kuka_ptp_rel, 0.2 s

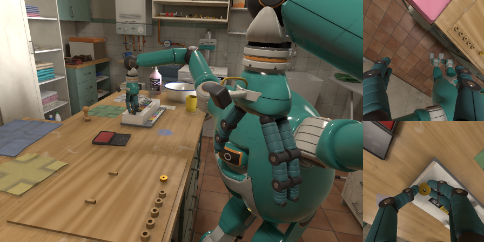R joints 96 134 -82 106 112 -81 77, 297 -589 83, 0 0 -100, 11 -99 0, 17, tips 0 -17 145, 12 16 146, -12 17 147. L joints 147 94 -78 110 -53 115 -34, 370 296 291, 0 0 -100, 0 -100 0, 126, tips 0 75 145, 12 -74 147, -12 -74 147. Torso joints 393. Base. Camera 616 531 485, -44 -82 -36, -89 45 5

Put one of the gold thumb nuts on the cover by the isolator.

R: PTP_REL {A1 -2.13, A2 0.28, A3 1.16, A4 0.12, A5 0.85, A6 1.37, A7 24.34}
R: GRIP(1.4)
L: PTP_REL {A1 0.05, A2 -0.02, A3 0.02, A4 -0.03, A5 0.02, A6 0.04, A7 0.02}
